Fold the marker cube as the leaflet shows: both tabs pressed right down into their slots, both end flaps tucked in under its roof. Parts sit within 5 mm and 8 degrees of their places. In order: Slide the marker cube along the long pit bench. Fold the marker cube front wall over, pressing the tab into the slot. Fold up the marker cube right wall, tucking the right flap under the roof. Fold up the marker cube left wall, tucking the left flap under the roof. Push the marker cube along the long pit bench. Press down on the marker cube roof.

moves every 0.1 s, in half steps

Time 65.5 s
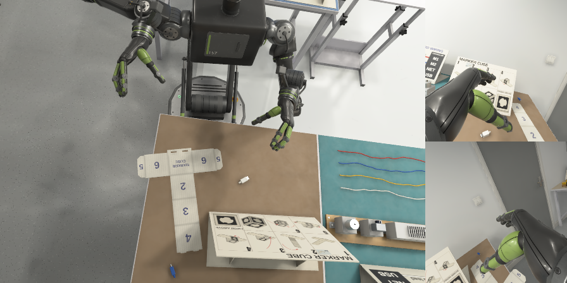C568 R475671358542538417418477448096t515488623i521606624m504606625r487607622l472604602e417680454 L571705340430547445462541583096t515512623i521394624m504394625r487393622l472396602e622764398

R502498502 L502498500
R502494502 L502494500
R502482500e500484500 L502484502e500484500
R502466500e500468500 L502468502e500470502
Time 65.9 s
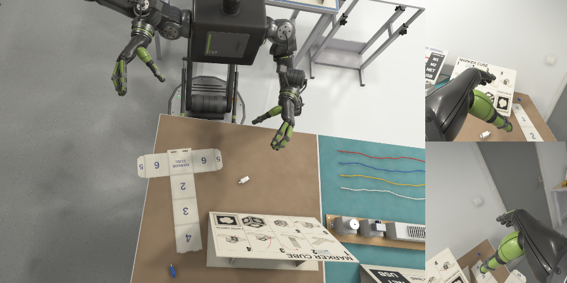C568 R475668358542537417418477448096t515488623i521606624m504606625r487607622l472604602e417679454 L571703340430547446462541583096t515512623i521394624m504394625r487393622l472396602e622763398

R502454502e500456500 L502454502e500456500
R502446502e502452502 L502446500e500448494
R502446502e502452502 L502448500e500450494
R504454500e500456500 L502456502e500458498
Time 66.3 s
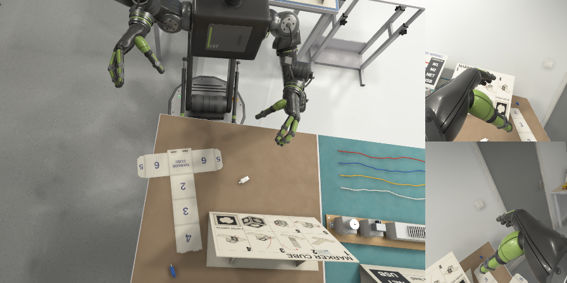C568 R475658358542538418418477448096t515488623i521606624m504606625r487607622l472604602e418669454 L571692339430547446462541583096t515512623i521394624m504394625r487393622l472396602e622752397

R502458500e500458500 L502458502e500460500
R502456502e500458500 L502456502e500458500
R502456502e500458500 L502456502e500458500
R502460502e500460498 L502458502e500460502
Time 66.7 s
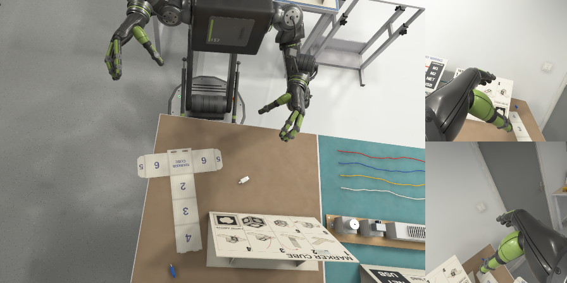C568 R475650358542538418418477448096t515488623i521606624m504606625r487607622l472604602e418659454 L571684340430547445462541583096t515512623i521394624m504394625r487393622l472396602e621743397

R502460502e498460498 L502460502e500462504
R502466502e496464498 L502468502e501468510
R502480502e498478498 L502482502e500482508
hold
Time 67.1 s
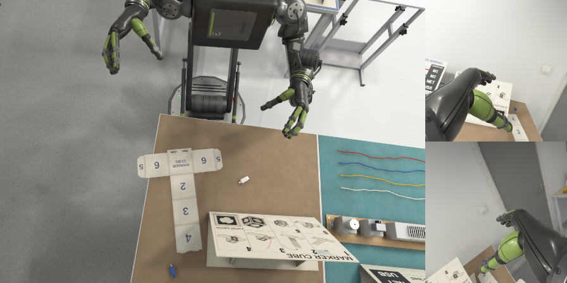C568 R475644358542538418418477448096t515488623i521606624m504606625r487607622l472604602e417652454 L571678340430547445462541583096t515512623i521394624m504394625r487393622l472396602e622737398

hold
hold
hold
hold
B497496497
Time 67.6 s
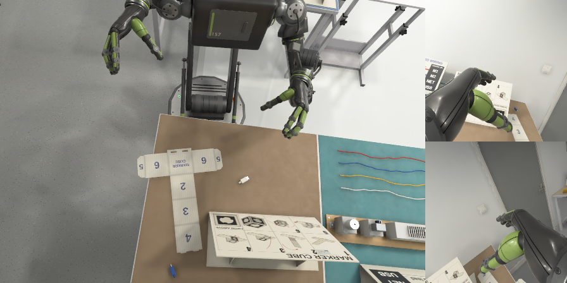C568 R475644358542538418418477448096t515488623i521606624m504606625r487607622l472604602e417652454 L571678340430547445462541583096t515512623i521394624m504394625r487393622l472396602e622737398

B489486491
L496496504 B480473483
B472464476
B468459472
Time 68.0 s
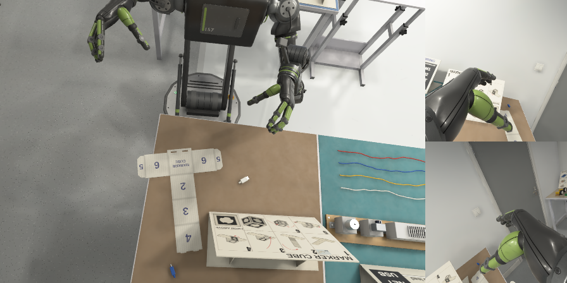C568 R462643368538538416416477451096t515488623i521606624m504606625r487607622l472604602e407653467 L556678345428547449466540585096t515512623i521394624m504394625r487393622l472396602e608736402

B469460473
B475467478
B484479486
B494491494
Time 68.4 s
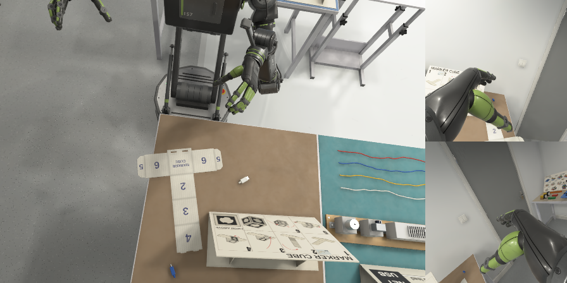C568 R438643387533537413413477457096t515488623i521606624m504606625r487607622l472604602e394651487 L531677358425547453472541587096t515512623i521394624m504394625r487393622l472396602e590737409

hold
hold
hold
hold
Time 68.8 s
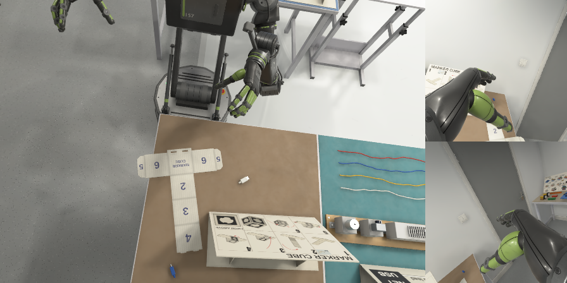C568 R441644384533538413413477457096t515488623i521606624m504606625r487607622l472604602e393652487 L533678355425547454471540587096t515512623i521394624m504394625r487393622l472396602e590737409

hold
hold
hold
hold
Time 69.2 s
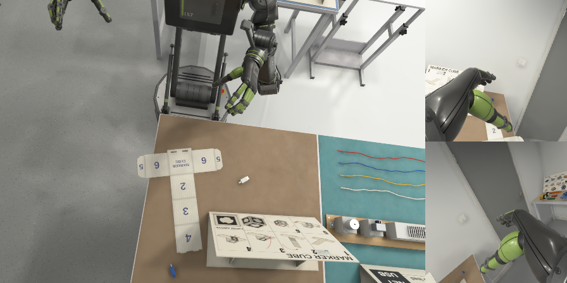C568 R439643385533537413413477457096t515488623i521606624m504606625r487607622l472604602e393652487 L532678356425547454472541587096t515512623i521394624m504394625r487393622l472396602e589737408

hold
hold
Rr500498500
Ri501500500m501500500r500475500l501490505
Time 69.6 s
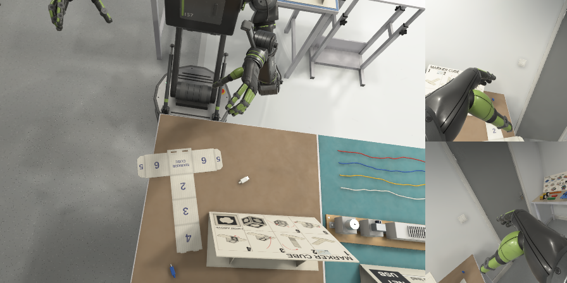C568 R440643385533538413413477457096t515488623i521606624m504606625r487605622l472604602e393652487 L532678356425547454472541587096t515512623i521394624m504394625r487393622l472396602e589737408

Ri502500500m502500500r501445484l504460505
Rr502440459l507437484
Ri502500500r503460446l506447458
Rr501486460l503474456
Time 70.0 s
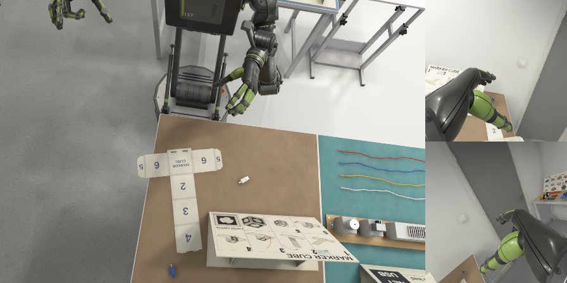C568 R440643385533538413413477457096t515488623i523605624m506606625r490540576l478538578e393652487 L532678356425547454472541587096t515512623i521394624m504394625r487393622l472396602e589737408

Rr501498482l501496471
hold
hold
Rr500500499l500500498 Li499500500m500508500r500502501
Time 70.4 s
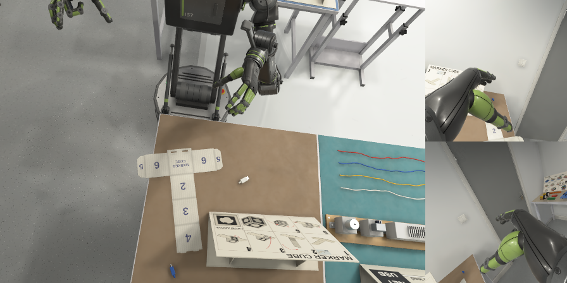C568 R440643385533538413413477457096t515488623i524605624m506606625r490540567l479538561e393652487 L532678356425547454472541587096t515512623i521394624m504394625r487393622l472396602e589737408

Li497500500m500530494r500525500l501510505
Rl500501499 Li495500500m501553474r501555484l504540505
Li495500500m502552453r502560458l507563484
Lm502532456r502540445l506553458
